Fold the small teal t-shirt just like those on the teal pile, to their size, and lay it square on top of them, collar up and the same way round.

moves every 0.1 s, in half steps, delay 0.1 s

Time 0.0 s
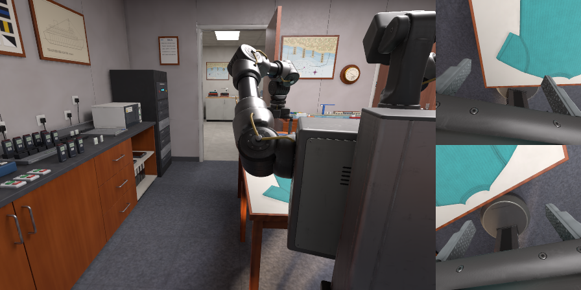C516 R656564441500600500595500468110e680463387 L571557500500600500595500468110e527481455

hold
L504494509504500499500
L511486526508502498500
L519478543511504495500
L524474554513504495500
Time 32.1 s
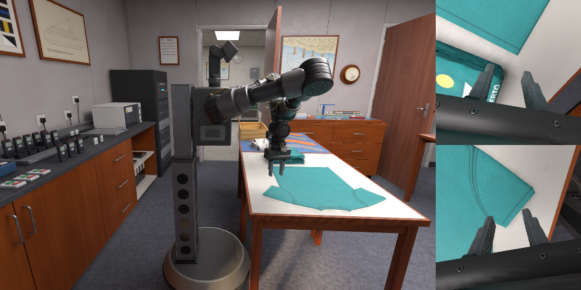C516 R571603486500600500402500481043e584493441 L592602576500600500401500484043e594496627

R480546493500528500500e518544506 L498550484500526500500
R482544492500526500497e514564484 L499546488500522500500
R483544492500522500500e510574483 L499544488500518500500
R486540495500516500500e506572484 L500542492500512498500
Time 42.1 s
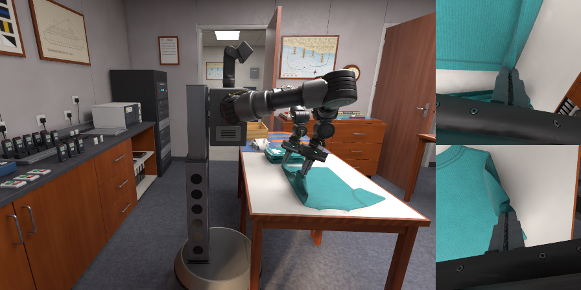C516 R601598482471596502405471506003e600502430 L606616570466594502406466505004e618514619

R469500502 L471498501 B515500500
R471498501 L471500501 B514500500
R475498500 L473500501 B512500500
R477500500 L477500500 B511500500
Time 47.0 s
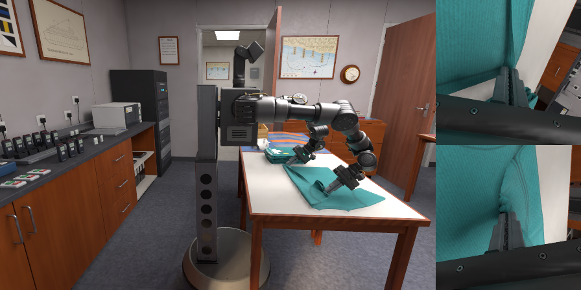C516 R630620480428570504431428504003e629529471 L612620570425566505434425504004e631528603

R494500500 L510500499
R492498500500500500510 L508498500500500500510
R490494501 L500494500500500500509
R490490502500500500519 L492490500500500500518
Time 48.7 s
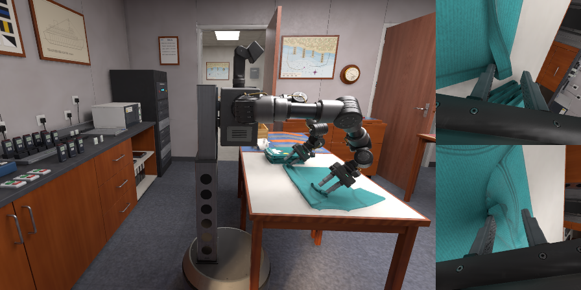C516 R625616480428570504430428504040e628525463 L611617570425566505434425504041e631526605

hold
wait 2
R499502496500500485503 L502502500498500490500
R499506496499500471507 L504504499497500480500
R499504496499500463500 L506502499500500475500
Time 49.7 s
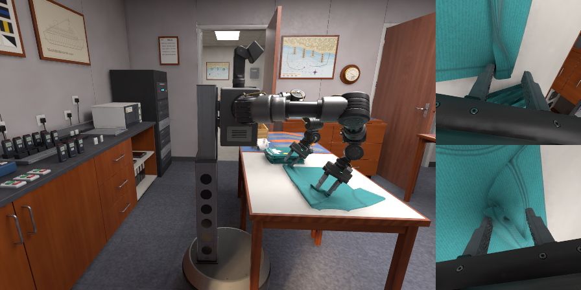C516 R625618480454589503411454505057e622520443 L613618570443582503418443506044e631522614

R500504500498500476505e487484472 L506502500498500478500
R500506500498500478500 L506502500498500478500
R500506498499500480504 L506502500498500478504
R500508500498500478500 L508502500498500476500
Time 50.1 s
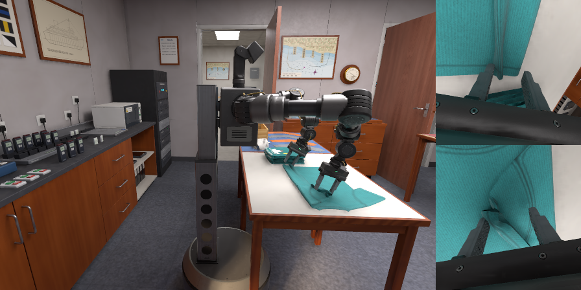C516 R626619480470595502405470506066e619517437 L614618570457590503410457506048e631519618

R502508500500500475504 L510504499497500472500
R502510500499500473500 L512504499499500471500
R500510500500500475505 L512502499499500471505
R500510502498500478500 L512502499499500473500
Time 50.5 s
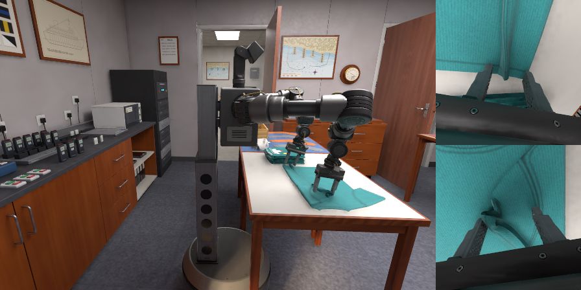C516 R626621480488599501401488506075e617517432 L616619570476597501403476507053e631517620

R504510499499500480500 L512504499498500476500
R514506498499500488500 L515504500497500482500
R524502498499500496496 L516502500499500488500
R531500498 L518500499500500492500
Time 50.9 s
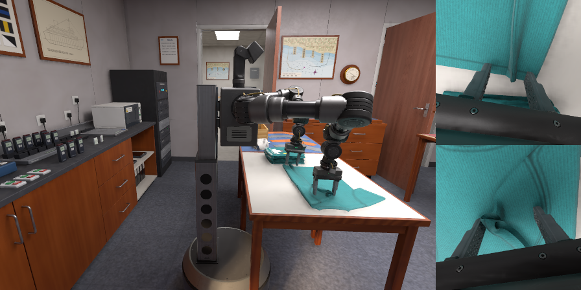C516 R628623480499600500400499506075e616519431 L619620570492600500401492507053e630516620

R531500498500500500495 L520500499500500492500
R529498499 L518502499500500492500
R531498498 L518502499500500492500
R532496498 L520498499e500492498
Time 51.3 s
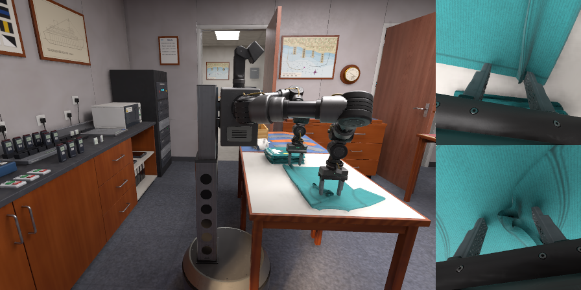C516 R635623479499600500400499506070e617519432 L623620570498600500400498507053e631516620

R533492500500500500496 L524496498e500490498
R533490500 L524496498e500492500
R532490498 L522496498
R532492498 L522496498
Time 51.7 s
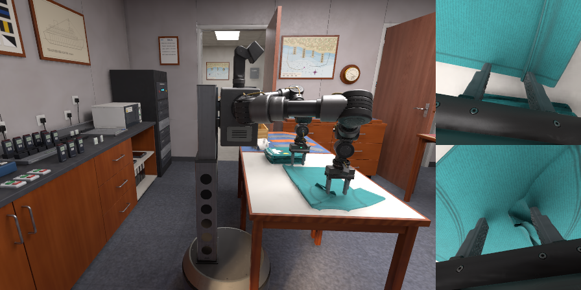C516 R642621479499600500400499506066e618518434 L628619569499600500400499507053e630515619

R532490498500500498494 L522494498
R532482498 L525488500
R534476497500500500495 L527480499500500498497
R534472497 L526476497
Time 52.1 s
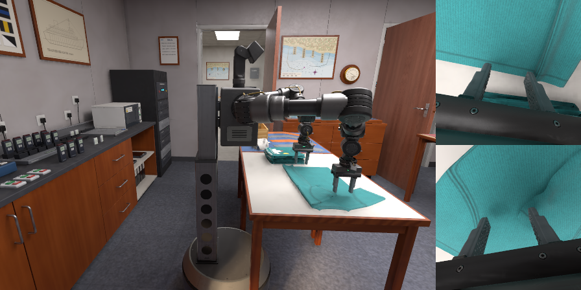C516 R649618479500600500400500506055e619516436 L634617569499600500400499507053e630514619

R532474498 L526478497
R520484499 L516486500
hold
hold
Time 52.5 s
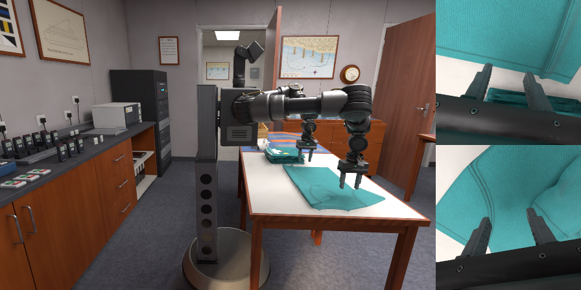C516 R654614478499600500400499506055e619513438 L638614569500600500400500507050e630511620

hold
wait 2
R513500501500500500497 L512500499500500500497
R525498500500500500494 L524498498
R537498499 L536498497
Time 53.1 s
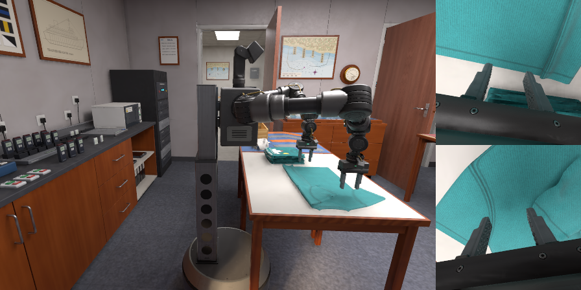C516 R655614478500600500400500506052e620513439 L639614569500600500400500507050e630511620

R545498499500500498496 L545498497500500500496
R555500498 L553500497
R562500499500500500497 L559502497e502500475
R566504500 L565504498
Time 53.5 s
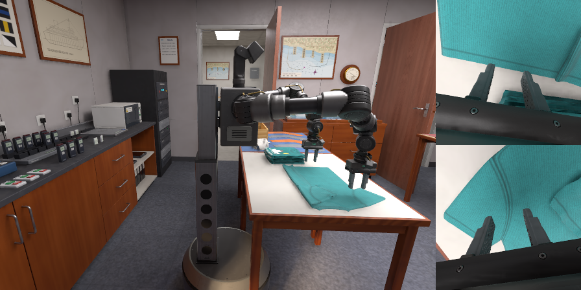C516 R665614478500600500400500506045e622514444 L648613568499600500400499507043e630511617

R565506498500500498496 L565506496500498500495
R565512498 L563512496
R562516499 L559518497501500498500
R549526498 L551524497
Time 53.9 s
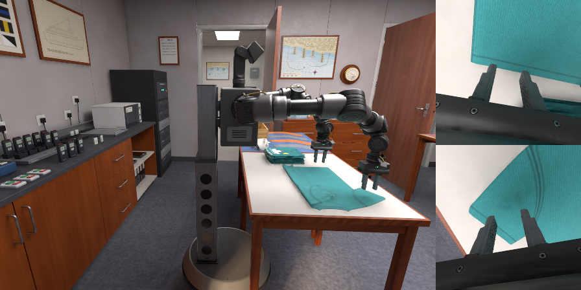C516 R679615477500600500400500506038e626518456 L662615567499600500400499506038e631514610

R539530498 L538528496
R525530500 L522530498
R513526501500500498497 L510526499e501536496
L504516501e500524500
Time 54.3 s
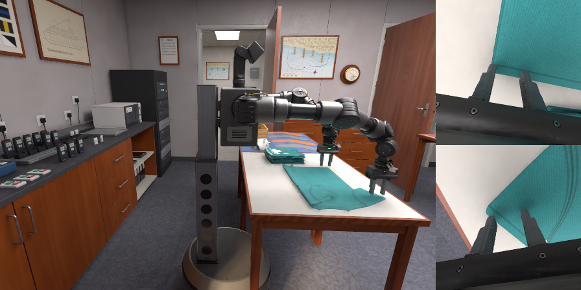C516 R687621477500600500400500506038e629527468 L670621567499600500400499506038e631520604

R500504498
R500500498500500500500
L498498499
hold
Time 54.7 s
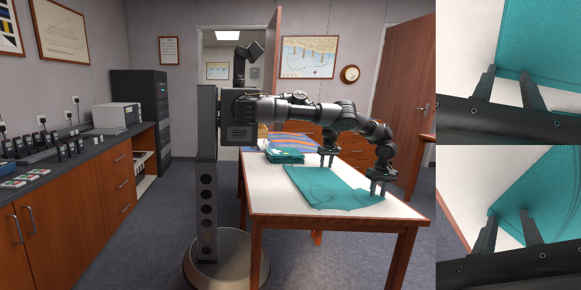C516 R688623477501600500400501506035e629529469 L671623567500600500400500506038e631523604

hold
hold
hold
R498502500 L500502500
R498506500 L498504500
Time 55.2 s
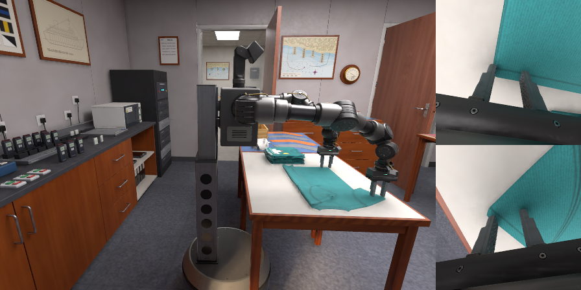C516 R688623477501600500400501506035e629529469 L671623567500600500400500506038e631523604

R498508500 L498508499
R500508500 L498508499
R500508500 L498508499500500500497
R500508500 L500506500
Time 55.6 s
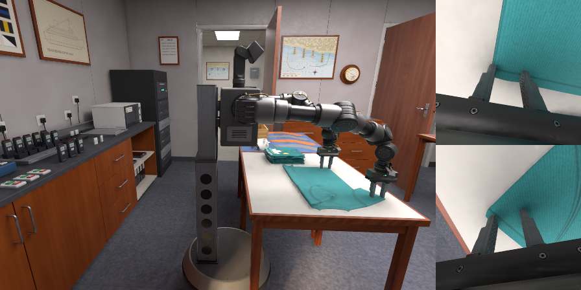C516 R688624477500600500400500506035e629530469 L670624566500600500400500506038e631524604

L500508500
hold
R498508500 L500506500
L498506500
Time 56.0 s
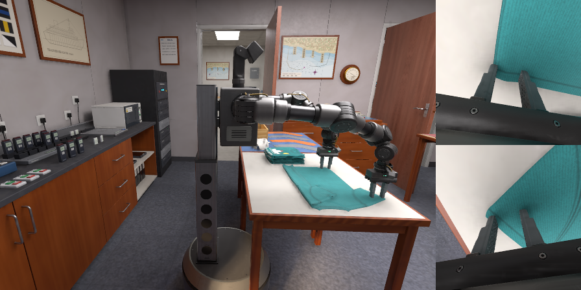C516 R688624477501600500400501506035e629531470 L670624566500600500400500506035e631524604

R496506501500500502496 L496506501500500500497
R494506500 L494506500
R492506500500500500491 L494506500500500500493
L496506501
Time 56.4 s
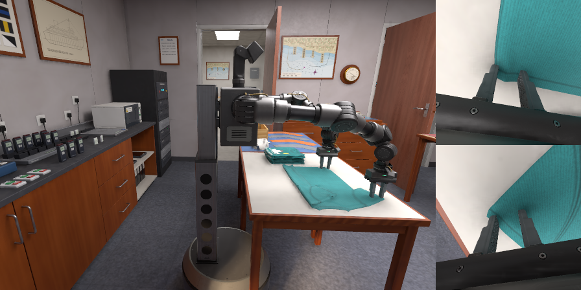C516 R687624477501600500400501506027e629530469 L669624566500600500400500506028e631524604

R494508501500500500497 L496506501500500500496
R494506501 L494506501
R494508500500500502496 L496506501500500500497
R494508500 L496506501
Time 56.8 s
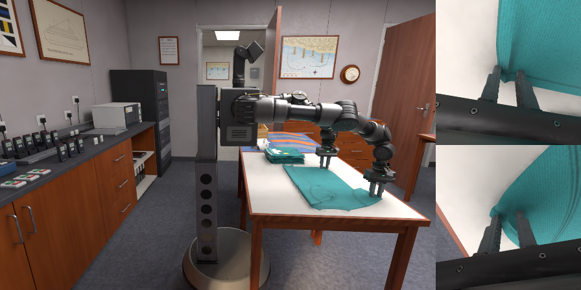C516 R686624477501600500400501506020e628529466 L668624566500600501400500506020e631524605

R494506500500500502496 L496506501498500500495
R494506500 L494506501
R494508500498500500496 L496506501500500500497
L494506501
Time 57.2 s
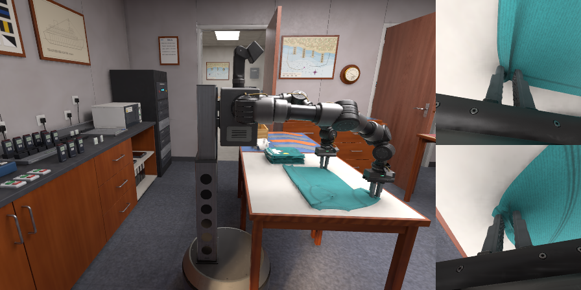C516 R685624477501600500400501506012e628529465 L667624567500600500400500506013e632524606

R494506501500500502497 L494508500500500502497
R494506500
R494508500500500500497 L496506501500500500497
L496506501500500500500
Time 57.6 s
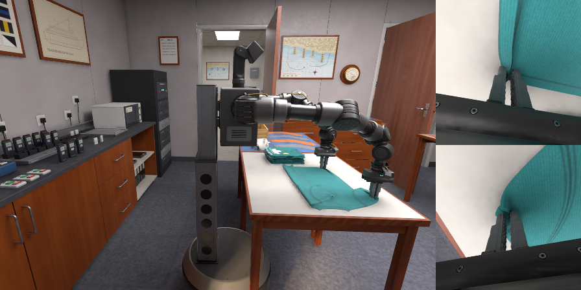C516 R684624477501600500400501506004e628528464 L667624567500600500400500506005e632524606

R498506500
L500508500
hold
R498506500500500502500
hold
R500508500 L498506500
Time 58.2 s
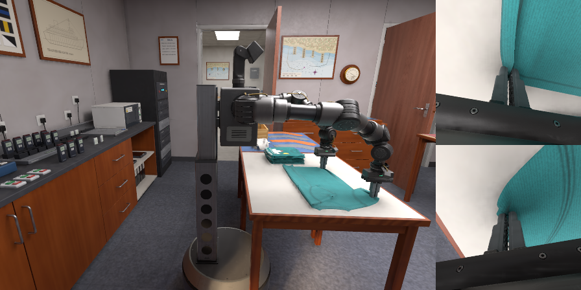C516 R684624477501600500400501506004e628528463 L666624567500600500400500506005e632523607

hold
hold
R500506500 L500508500
hold
hold
hold
R500508500 L500506500
hold
R500506500
L500508500
hold
hold
hold
L500506500
R500508500
L500508500
R500506500
hold
hold
L500506500
R500508500
hold
R500506500 L500508500
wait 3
R500508500
L500506500
R500506500
hold
L500508500
hold
hold
R500508500
L500506500
hold
R500506500
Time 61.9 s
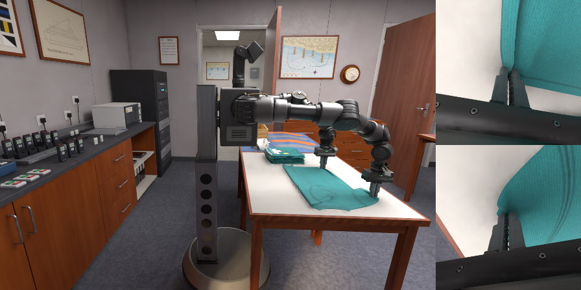C516 R684624477501600500400501506004e628528464 L666624567500600500400500506005e632524607

L500508500
hold
hold
R500508500
L500506500
hold
R500506500 L500508500
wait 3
R500508500 L500506500
hold
hold
R498494500 L500500500
R498480500e499492490 L500496500
R496472499 L498492500
R492468500 L496490501500500498500
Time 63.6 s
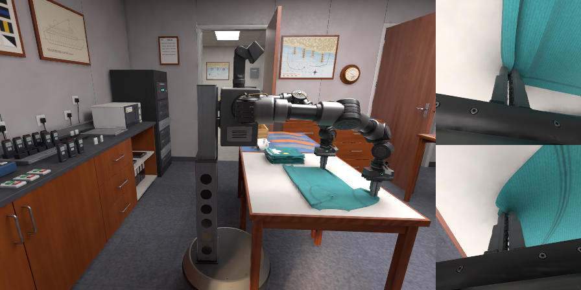C516 R683622477501600500400501506004e628527463 L666624567500600500400500506005e632523607

R488466501500498498500 L496488501499500496500
R486466502501500496500 L496488501499500494500
R484466502500500494500 L494488500498500492500
R482466501500500494500 L492490500500500492500
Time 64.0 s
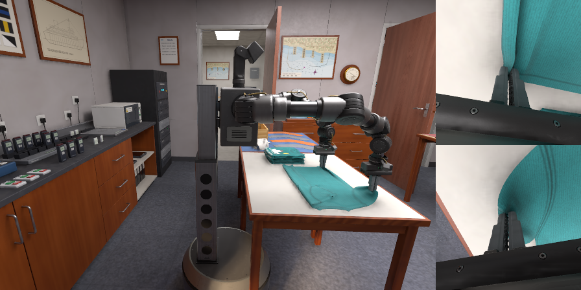C516 R681615477503600500400503506004e627521457 L665622567503600499400503506005e631521610

R475466500500500494500 L490490501499500490500
R471468501500500492500 L490488501499500490500
R466470503499500490500 L488488501499500488500
R464470503499500490500 L486490502498500486500
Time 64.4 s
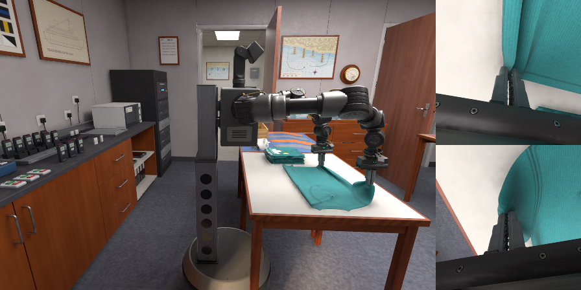C516 R675608478509600500401509506004e623515447 L663619567511599499401511506005e631519613

R459472502499500488500 L486492502500500484500
R457476503499500488500 L484490502500500484500
R453480502498500486500 L484490502500500484500
R451482502500500485500 L482492501497500482500
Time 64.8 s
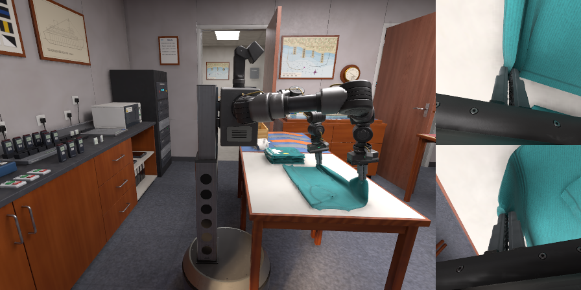C516 R667602478518598499402518506004e618510438 L660617567522597498403523506005e631517617

R449486503500500485500 L482494501499500480500
R449490503498500486500 L480494501499500480500
R449496503498500484500 L482496501499500480500
R449500503500500484500 L482498503499500480500e500498494
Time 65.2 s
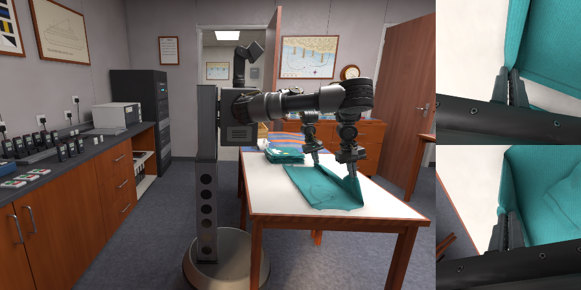C516 R656599479530595498405530505004e614507430 L656615567537593497407537506005e631516619

R449504503500500485500 L482500501499500482500e502498483
R451508502498500486500 L482500501499500482500
R453514502498500486500 L482502503499500482500
R455516503499500488500 L484504502499500482500
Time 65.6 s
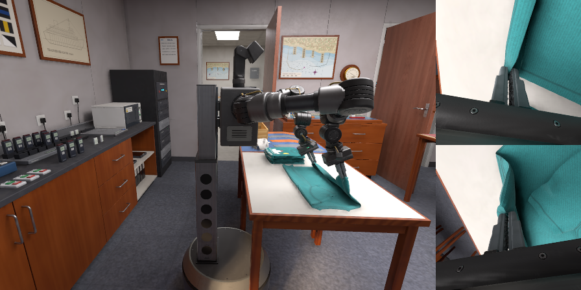C516 R645600479541591498409541505004e612508427 L652615567549587497413550505005e631516617

R460518504499500488500 L486506502500500484500
R464522503499500488500e521508532 L488506501500500485500
R465526501499500490500e522508536 L488506501499500488500
R471526501498500492500 L488506501499500488500
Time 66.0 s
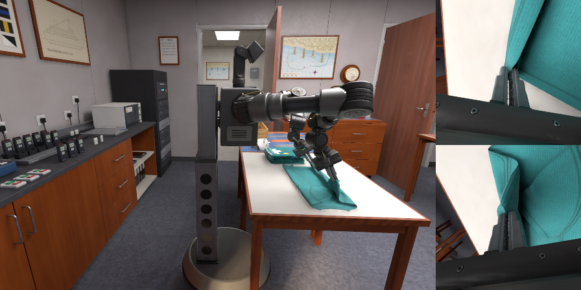C516 R637605480549587497413549505003e615511431 L649616568559580496420559505005e631519611

R474528503498500492500 L490508501499500490500
R478528502500500492500 L494508500500498492500
R482530501500500494500 L494508500500500492500
R485530500499500496500 L494508500500500494500
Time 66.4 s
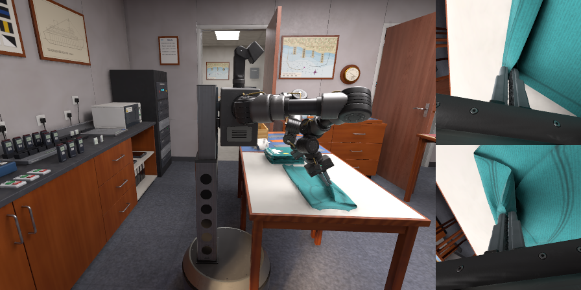C516 R631611480554584497416554505003e620516439 L647618568565576496424565504005e631522606

R488530501499500496500 L496508501501500496500
R492530500 L499508502501500496500
R496528501500500498500 L498508500
R498526499 L498508500
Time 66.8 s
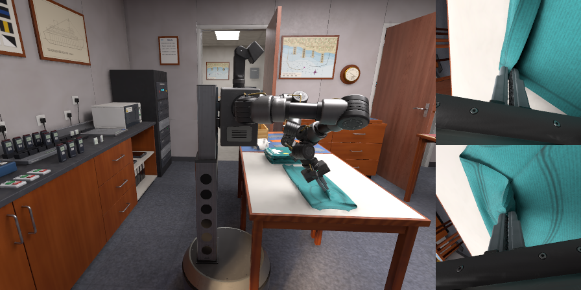C516 R629617480556583497417556505003e622523443 L647620568567574496426568505005e631525602

R498516499
L500502500
hold
hold
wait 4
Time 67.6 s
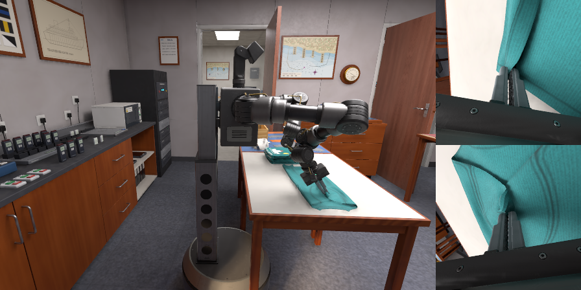C516 R629620480556583497417556505003e622527443 L647621568567574496426568505005e631526602

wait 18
R496500501 L494498501498500499500
R492498502 L488498501
R488496503e513488536 L484498502500500498500e498494468
R490496502e514484540 L484498502e496486462
